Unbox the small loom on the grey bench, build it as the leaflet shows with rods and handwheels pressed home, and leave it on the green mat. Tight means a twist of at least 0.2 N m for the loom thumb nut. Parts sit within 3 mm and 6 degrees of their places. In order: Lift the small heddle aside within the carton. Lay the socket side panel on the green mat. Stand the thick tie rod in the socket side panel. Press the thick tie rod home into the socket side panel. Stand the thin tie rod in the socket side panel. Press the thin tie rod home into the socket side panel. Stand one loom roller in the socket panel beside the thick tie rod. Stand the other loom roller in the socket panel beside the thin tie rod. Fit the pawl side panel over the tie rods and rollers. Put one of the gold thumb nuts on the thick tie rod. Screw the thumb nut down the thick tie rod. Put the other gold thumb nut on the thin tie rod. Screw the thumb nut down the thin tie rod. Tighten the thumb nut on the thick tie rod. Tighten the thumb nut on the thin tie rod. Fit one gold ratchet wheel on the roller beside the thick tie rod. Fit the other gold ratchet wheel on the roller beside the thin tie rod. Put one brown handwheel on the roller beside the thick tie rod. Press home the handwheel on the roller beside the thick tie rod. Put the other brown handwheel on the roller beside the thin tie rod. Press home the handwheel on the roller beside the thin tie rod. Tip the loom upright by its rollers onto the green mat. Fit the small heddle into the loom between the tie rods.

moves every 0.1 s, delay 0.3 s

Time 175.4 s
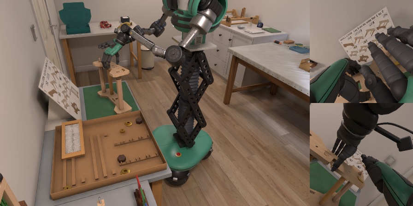C533 R434621581458588478423453457029t556604574i527643597m505653602r482645598l461621588e503605681 L433626552497600501582502556058t515489624i521417625m504416626r487416622l472421609e525600520

hold
L500500500
L500499500501500500500
L500499500499500499500
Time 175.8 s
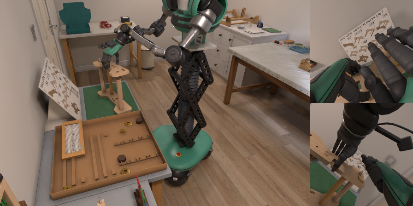C533 R434621581458588478423453457029t556604574i527643597m505653602r482645598l461621588e503605681 L433626553497600501582502557058t515489624i521417625m504416626r487416622l472421609e525600520

L499499501497500498500
L499499501496500497500
L499498501495500496500
L499498501495500496500
L500498501
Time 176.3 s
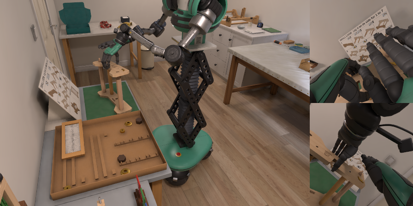C533 R434621581458588478423453457029t556604574i527643597m505653602r482645598l461621588e503605681 L433626553500600498582501557058t515489624i521417625m504416626r487416622l472421609e523599521

hold
L501498501499500500500m500511498r501505500l501500500
hold
L500499500
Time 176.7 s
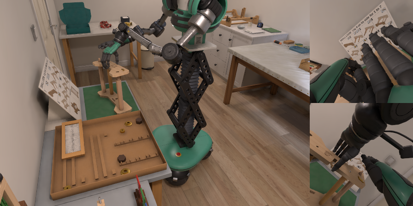C533 R434621581458588478423453457029t556604574i527643597m505653602r482645598l461621588e503605681 L433626553504600493582501557058t515489624i521417625m504416626r487416622l472421609e521598523

hold
hold
L501499498
L502499497500500501500
L502498497
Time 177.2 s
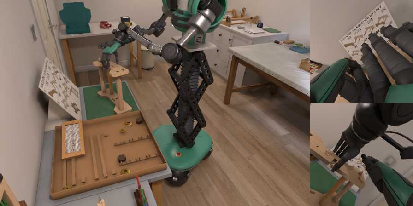C533 R434621581458588478423453457029t556604574i527643597m505653602r482645598l461621588e503605681 L433626553504600492582501557058t515489624i521417625m504416626r487416622l473421609e521598523

hold
hold
L500499500
hold
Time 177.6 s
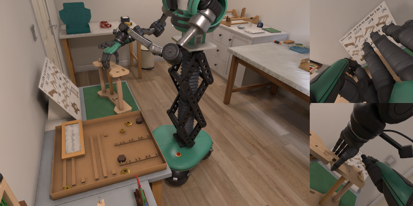C533 R434621581458588478423453457029t556604574i527643597m505653602r482645598l461621588e503605681 L433626552503600492582502557058t515489624i522417625m504416626r487416622l473421609e522598522

hold
L500499500500501500500
L500499499
hold
L500499499501500501500
hold
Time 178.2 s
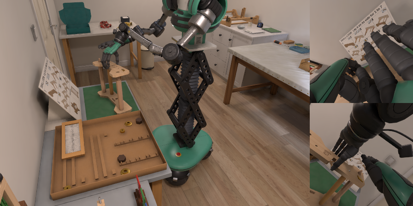C533 R434621581458588478423453457029t556604574i527643597m505653602r482645598l461621588e503605681 L433626551503600493583501556058t515489624i522417625m504416626r487416622l473421609e522598522

L501500500501500501500
L501500500501500501500
L501501500502500501500
L500501499502500502500
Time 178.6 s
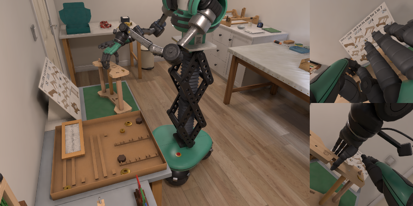C533 R434621581458588478423453457029t556604574i527643597m505653602r482645598l461621588e503605681 L433626551502600494583502556058t515489624i522417625m504416626r487416622l473421609e522599521

L500501499502500502500
L501501499502500502500
L501501500502500501500
hold
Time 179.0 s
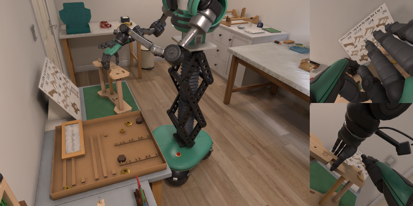C533 R434621581458588478423453457029t556604574i527643597m505653602r482645598l461621588e503605681 L433627551500600497583502556058t515489624i522417625m504416626r487416622l473421609e524600520

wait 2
L501500500
L501501500501500501500
L501502500
L502502500501500502500
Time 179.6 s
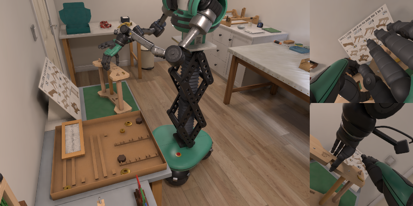C533 R434621581458588478423453457029t556604574i527643597m505653602r482645598l461621588e503605681 L433627551499600499583501556058t515489624i522417625m504416626r487416622l473421609e525600520

L502503499
L501503499
L500502500
L500504500
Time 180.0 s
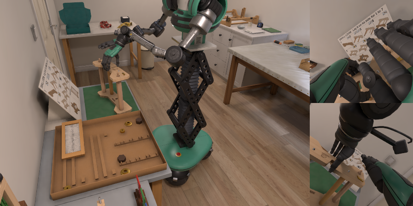C533 R434621581458588478423453457029t556604574i527643597m505653602r482645598l461621588e503605681 L434629551497600500583502556058t515489624i522417625m504416626r487416622l473421609e526601519

L500505500
L500499500
Lt501465492r502505499
hold
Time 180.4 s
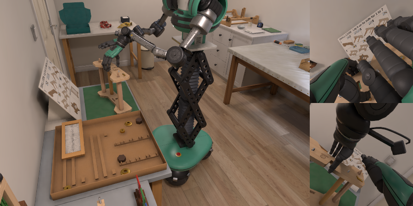C533 R434621581458588478423453457029t556604574i527643597m505653602r482645598l461621588e503605681 L434629551497600500583503556058t515489624i522417625m504416626r487416622l473421609e527601519

hold
hold
hold
L501500500t500475496i499514498m500508498r500503500
